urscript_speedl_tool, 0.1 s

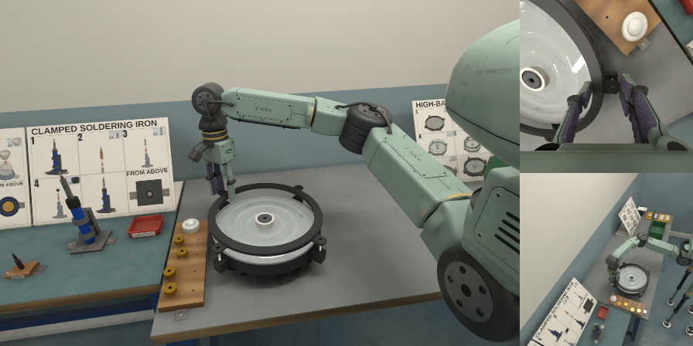R -113 376 617, 4 100 -4, -77 6 64, 45. Base. Camera 493, -2 47 88, 100 4 0

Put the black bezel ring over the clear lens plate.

speedl(in_tool([0.005, 0.000, 0.035, 0.08, -0.04, -0.02]), a=5)
rq_move(189)
set_base([0.000, 0.000, 0.00])
